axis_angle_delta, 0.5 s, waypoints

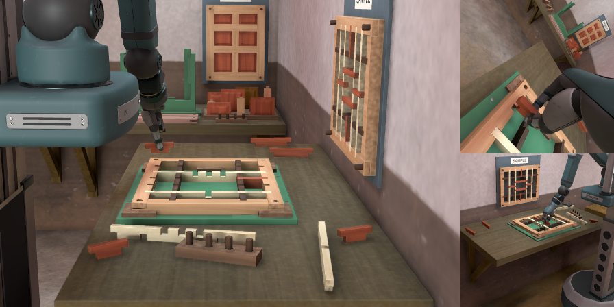R 145 497 94, 21 4 -98, -10 100 2, 0, tips 15 36 124, 16 57 125, 7 45 63. Base. Camera 312 -989 413, 0 97 -22, 100 0 1

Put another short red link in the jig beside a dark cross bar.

position: 2.0 -9.0 -2.0; rotation: -0.03 -0.07 -1.00 4.1; gripper: 0.0; thumb: 0.1 1.3 -0.4; index: 0.2 -1.2 -0.5; middle: 0.0 0.0 0.0
base: 0.0 0.0 0.0
